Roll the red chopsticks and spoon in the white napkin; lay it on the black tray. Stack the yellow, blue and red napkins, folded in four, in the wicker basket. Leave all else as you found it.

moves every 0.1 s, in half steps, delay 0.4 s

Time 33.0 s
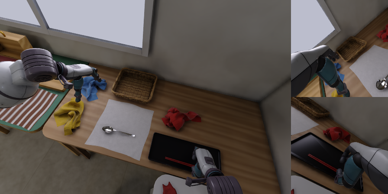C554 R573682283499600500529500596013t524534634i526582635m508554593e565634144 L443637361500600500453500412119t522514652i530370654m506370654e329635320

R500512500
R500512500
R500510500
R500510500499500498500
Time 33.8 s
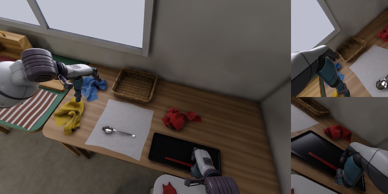C554 R573686283499600500529500596013t524534634i526582635m508554593e564636144 L443637361500600500453500412119t522514652i530370654m506370654e329635320

R500510500
R500510500
R500512500
R500512500
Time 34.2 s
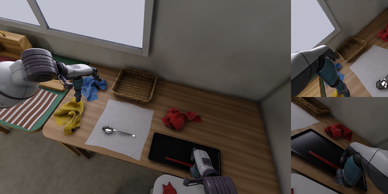C554 R573688283500600499529501596013t524534634i526582635m508554593e564637144 L443637361500600500453500412119t522514652i530370654m506370654e329635320

R499512498
R500500500
hold
Rt501499500
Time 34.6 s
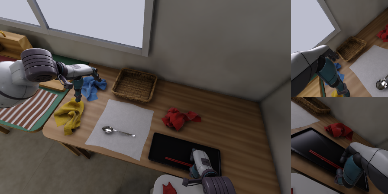C554 R573690283500600499529501596013t524535633i526582635m508554593e564637144 L443637361500600500453500412119t522514652i530370654m506370654e329635320

hold
hold
hold
hold
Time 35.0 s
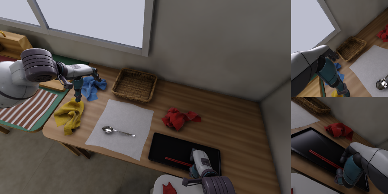C554 R573690284500600499529501596013t524535633i526582635m508554593e563638144 L443637361500600500453500412119t522514652i530370654m506370654e329635320

hold
R501502502
hold
R502502503
R502504503
R500502504t499499501
R500502504
hold
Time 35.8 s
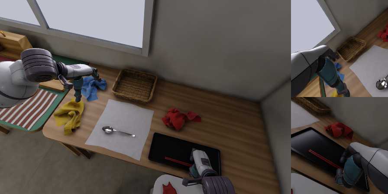C554 R573690284500600499529501596013t525534633i526582635m508554593e563638145 L443637361500600500453500412119t522514652i530370654m506370654e329635320

R502502503
hold
R500500504
R500500504
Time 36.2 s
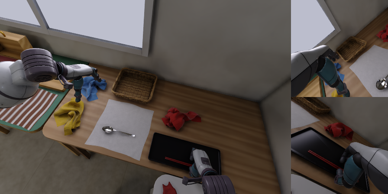C554 R573690285500600499529501596014t524534633i526582635m508554593e563639146 L443637361500600500453500412119t522514652i530370654m506370654e329635320

R500502504
R502502503t500501500
R502502503
R500502504
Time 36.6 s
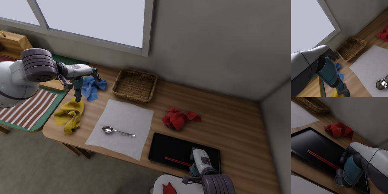C554 R574690285500600499529501596014t524534634i526582635m508554593e563639146 L443637361500600500453500412119t522514652i530370654m506370654e329635320

hold
R499502503
R502504503
R502504503
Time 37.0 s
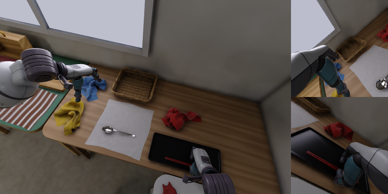C554 R574691286500600499529501596014t524534634i526582635m508554593e563639147 L443637361500600500453500412119t522514652i530370654m506370654e329635320

R502504503t501499500
hold
R502502503t501499500
hold
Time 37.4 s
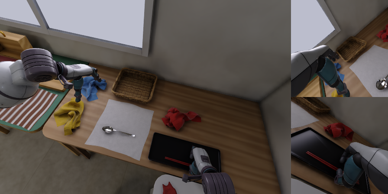C554 R574691287500600499529501596013t524535633i526582635m508554593e563640148 L443637361500600500453500412119t522514652i530370654m506370654e329635320

hold
hold
R499502503
R500502504
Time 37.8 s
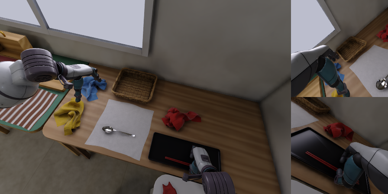C554 R574691287500600499529501596014t524534633i526582635m508554593e563640148 L443637361500600500453500412119t522514652i530370654m506370654e329635320

R501502506
R502502508
hold
R501500506t500500501
R501502506
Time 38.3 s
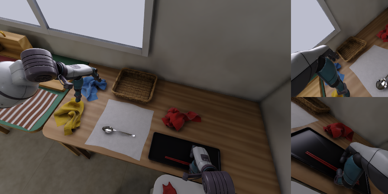C554 R574691288500600499529501596014t524534633i526582635m508554593e563641149 L443637361500600500453500412119t522514652i530370654m506370654e329635320

R502502508
R501502506
R501502506
R503502505
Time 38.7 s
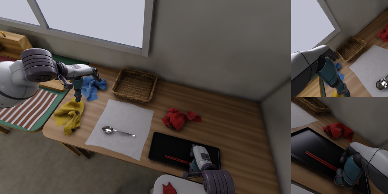C554 R575691289500600499529501596014t524534633i526582635m508554593e563641150 L443637361500600500453500412119t522514652i530370654m506370654e329635320

R503502505t499500500
R503502505
R501502506
R502502508
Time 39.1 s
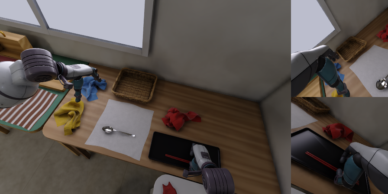C554 R575691290500600499529501596014t524534633i526582635m508554593e563642152 L443637361500600500453500412119t522514652i530370654m506370654e329635320

hold
R503502505t501500501
hold
hold
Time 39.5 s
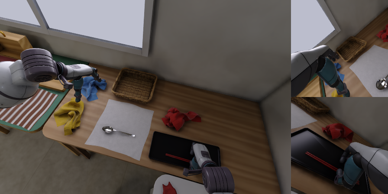C554 R575691291500600499529501596014t523534633i526582635m508554593e563642153 L443637361500600500453500412119t522514652i530370654m506370654e329635320

hold
R499496498
R498492497502500499500
R499492494
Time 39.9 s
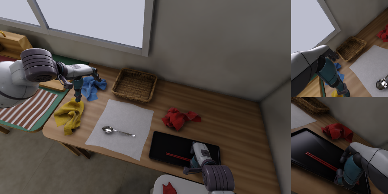C554 R576691292500600499529501596014t524534633i526582635m508554593e562643154 L443637361500600500453500412119t522514652i530370654m506370654e329635320

R498496492
R497498488t500500499
R496500486
R498500489
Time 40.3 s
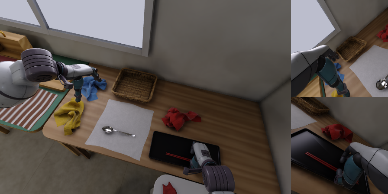C554 R576690292500600500529500596014t524534634i526582635m508554593e563642153 L443637361500600500453500412119t522514652i530370654m506370654e329635320

hold
hold
hold
R500502500
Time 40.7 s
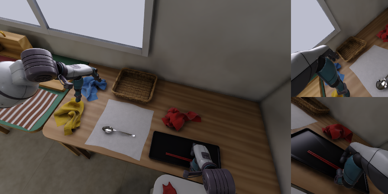C554 R575690290501600500529500596014t524534633i526582635m508554593e563641151 L443637361500600500453500412119t522514652i530370654m506370654e329635320

R499504498
R499506498
R498506501501500502500
R499506503
R500506500
R500500500
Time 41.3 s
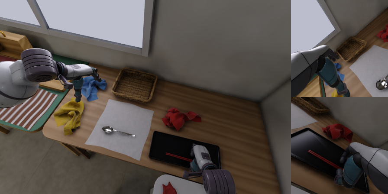C554 R575690289500600500529500596014t524534633i526582635m508554593e563641150 L443637361500600500453500412119t522514652i530370654m506370654e329635320

Rt500500501
hold
hold
hold
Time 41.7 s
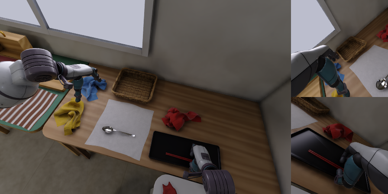C554 R575691289500600500529500596014t524534633i526582635m508554593e563641150 L443637361500600500453500412119t522514652i530370654m506370654e329635320

hold
R499486498
R498468497
R500454496
R499452494
R497454495
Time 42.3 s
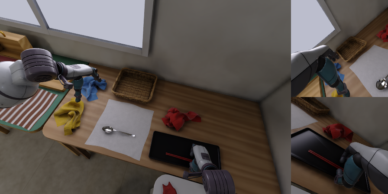C554 R575691289500600500529500596013t524534633i526582635m508554593e563641150 L443637361500600500453500412119t522514652i530370654m506370654e329635320

R495460496497500499500
R499478498
R500492500500500500500
hold
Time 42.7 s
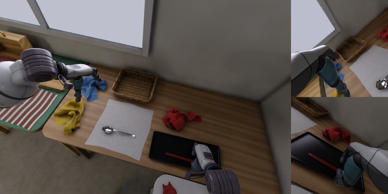C554 R574683288500600501529499596014t524534634i526582635m508554593e564638149 L443637361500600500453500412119t522514652i530370654m506370654e329635320

hold
hold
Rt500497505i499505507m500500505
Rt500484515i499520517m499504525
